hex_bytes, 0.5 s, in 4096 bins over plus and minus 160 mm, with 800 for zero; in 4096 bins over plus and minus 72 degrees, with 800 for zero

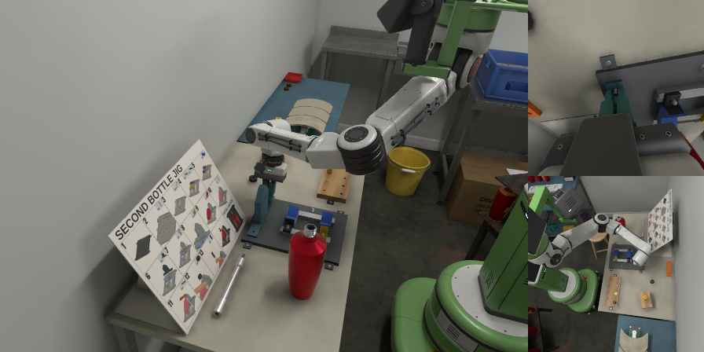R 44 757 972, -7 98 -20, 96 0 -29, 10. Base. Camera 797, 2 57 82, 100 -4 0

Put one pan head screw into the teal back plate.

8107FE84A800800800FFF800800800
